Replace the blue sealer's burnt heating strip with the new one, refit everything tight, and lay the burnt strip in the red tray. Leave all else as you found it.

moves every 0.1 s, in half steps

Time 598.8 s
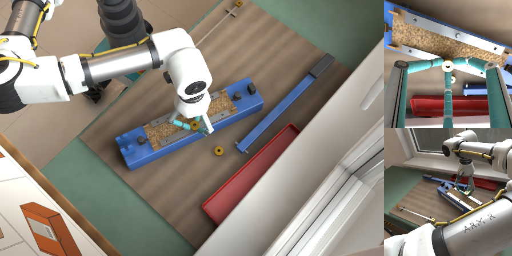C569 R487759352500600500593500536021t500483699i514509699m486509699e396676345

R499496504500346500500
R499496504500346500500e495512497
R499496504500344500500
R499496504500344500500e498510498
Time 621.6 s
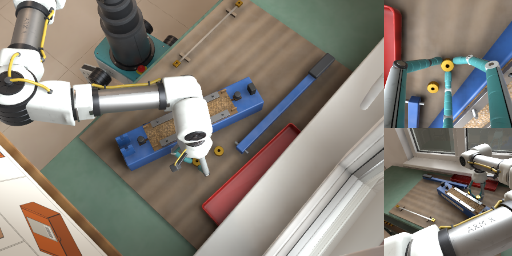C569 R488777333500600499456500590026t500480700i517509699m484510700e398687343

Rt500494500i505503500m494503500
Rt500495500
R500494502t500497500
R499478504
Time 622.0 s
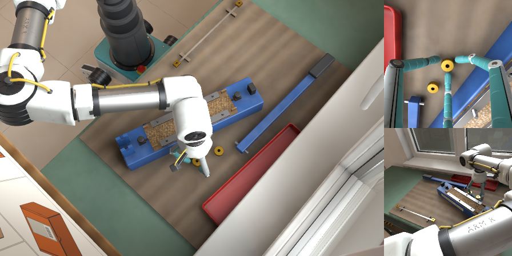C569 R488777333500600499456500590037t500475699i521512699m478513700e398687343

R499460504i501501500
R499436504
R500422502
R500424502
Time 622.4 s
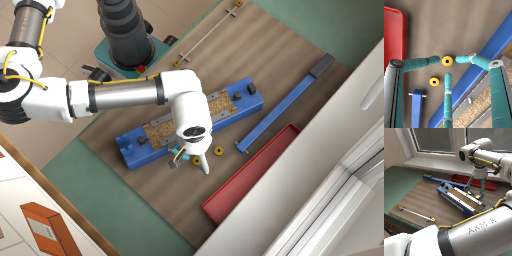C569 R488769333500600499456501590038t500475699i522512699m478513700e397684343

R499438504
R499462504
hold
hold
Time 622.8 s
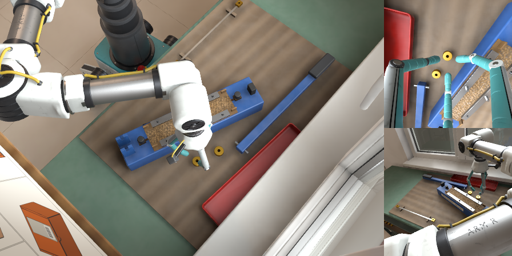C569 R488761333500600499456501590038t500475699i522513699m478513700e397682343

hold
hold
Rt500495501i504503501m496502501
Rt500477505i520512505m480511505
Rt500452504i541524504m458524504
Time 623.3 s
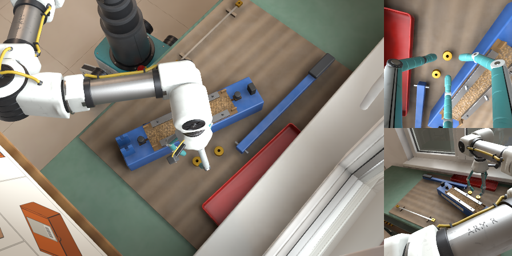C569 R488761333500600499456500590067t500459703i534520703m466520704e397682344

Rt500446500i552530500m448530499
Rt500454495i541524495m459524494
hold
hold
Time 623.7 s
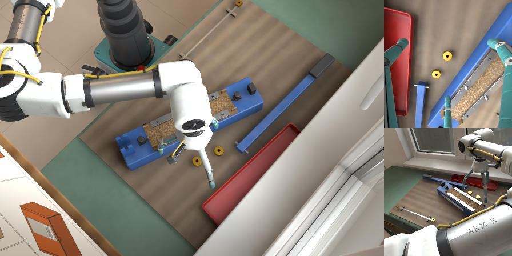C569 R488761333500600499456500590175t500404700i582548700m418548699e397682344

Ri502501499
Rt500501500i500499500m501499500e500496500
R499488506502514500500t500506500i495497500m506496500
R499472512502532500500t500512500i490494500m511494500
R497462522504564501500t500511500i490494500m511494500
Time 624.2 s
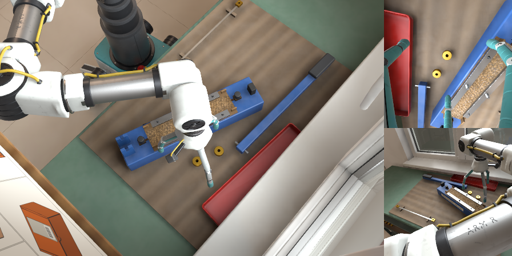C569 R488760333500600500462500592165t500410700i578545700m424544699e397681344

R493462535506596501500t500511500i490494500m511494500
R491466543508620500500t500511500i490494500m511494500e485482505
R488472547509634498500t500511500i490495500m511494500e474484505
R488478549509638498500t500511500i490495500m511493500e468484506
